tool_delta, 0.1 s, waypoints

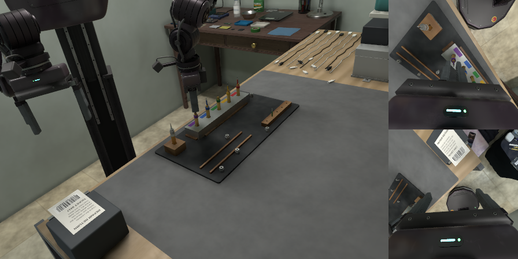R -348 319 594, 12 99 -13, -98 10 -15, 110. L -56 436 810, 0 100 0, -8 0 100, 13. Base. Camera 539, -7 54 84, 99 13 0

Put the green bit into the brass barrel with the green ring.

R500500500499499500500 L496501496500500497500 B500500500
